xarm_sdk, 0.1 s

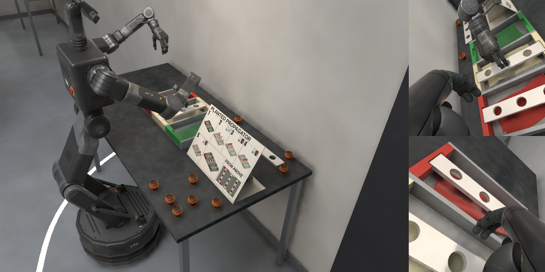R 510 4 103, 1 1 -100, -1 100 1, 68, tips 15 5 124, 23 88 126, 6 88 125, -10 40 66, -21 39 60. L 523 297 333, -1 0 -100, -20 98 0, 72, tips 15 -3 124, 24 -90 126, 6 -90 125, -10 -40 66, -21 -39 60. Base. Camera -346 -1575 1157, 44 68 -59, 84 -54 1
right.set_servo_cartesian([510.3, 4.2, 102.9, 179.7, 0.3, -179.6])
right.set_gripper_position(599)
right.move_thumb(14.7, 5.5, 124.1)
right.move_index(23.2, 87.9, 125.6)
right.move_middle(6.4, 88.3, 125.2)
right.move_ring(-9.8, 40.3, 65.8)
right.move_little(-21.0, 39.1, 59.6)
left.set_servo_cartesian([523.0, 297.1, 332.5, 180.0, -0.4, -168.3])
left.set_gripper_position(635)
left.move_thumb(15.1, -3.2, 124.1)
left.move_index(24.0, -90.2, 125.7)
left.move_middle(6.1, -89.8, 124.9)
left.move_ring(-9.8, -39.9, 65.9)
left.move_little(-21.1, -39.4, 59.8)
base.move(0.0, 0.0, 0.0)

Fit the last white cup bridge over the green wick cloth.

right.set_servo_cartesian([510.6, 2.1, 106.7, 179.7, 0.2, -181.1])
right.set_gripper_position(598)
right.move_thumb(14.6, 5.6, 124.1)
right.move_index(23.2, 87.8, 125.7)
right.move_middle(6.5, 88.5, 126.0)
right.move_ring(-9.8, 40.4, 65.4)
right.move_little(-21.6, 39.1, 59.8)
left.set_servo_cartesian([522.9, 297.1, 332.5, 180.0, -0.4, -168.3])
left.move_thumb(15.1, -2.9, 124.1)
left.move_index(23.9, -90.8, 125.6)
left.move_middle(6.1, -90.4, 124.9)
left.move_ring(-9.8, -39.9, 65.8)
left.move_little(-20.8, -39.5, 60.0)
base.move(0.0, 0.2, 0.0)
